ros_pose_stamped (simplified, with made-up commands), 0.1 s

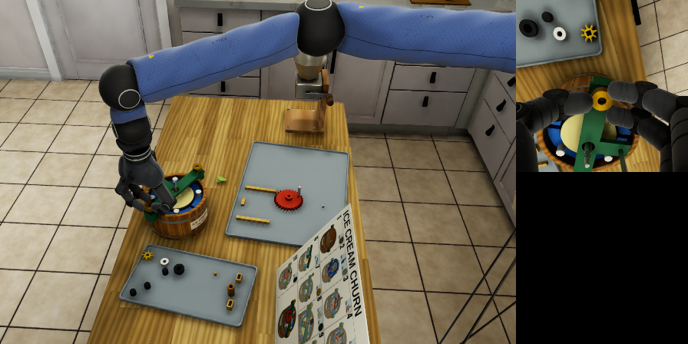R 994 -77 124, 3 -6 -100, 97 -25 4, 14, tips 0 -21 158, 15 15 160, -15 16 160. Base. Camera 581 627 947, 14 -73 -67, -98 -20 1
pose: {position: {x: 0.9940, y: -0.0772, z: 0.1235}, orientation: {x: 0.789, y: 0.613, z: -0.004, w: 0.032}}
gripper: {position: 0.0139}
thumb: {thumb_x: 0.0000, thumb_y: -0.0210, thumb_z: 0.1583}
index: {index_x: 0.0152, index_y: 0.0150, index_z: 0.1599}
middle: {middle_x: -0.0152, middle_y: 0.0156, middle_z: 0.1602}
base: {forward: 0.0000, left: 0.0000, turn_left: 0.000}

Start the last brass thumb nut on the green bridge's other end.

pose: {position: {x: 0.9932, y: -0.0765, z: 0.1217}, orientation: {x: 0.796, y: 0.604, z: -0.005, w: 0.031}}
gripper: {position: 0.0000}
thumb: {thumb_x: 0.0000, thumb_y: -0.0161, thumb_z: 0.1571}
index: {index_x: 0.0152, index_y: 0.0089, index_z: 0.1571}
middle: {middle_x: -0.0152, middle_y: 0.0084, middle_z: 0.1562}
base: {forward: 0.0000, left: 0.0001, turn_left: 0.001}
